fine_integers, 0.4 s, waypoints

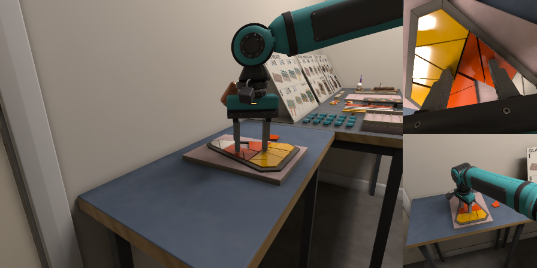R 573 425 39, 0 0 -100, 68 73 0, 53. Camera 229 828 229, 77 -57 -29, -61 -79 -4
57274,42484,3890,11485,29222,-55,5327

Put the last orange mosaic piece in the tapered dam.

62560,28498,4951,10869,29453,-3,5318
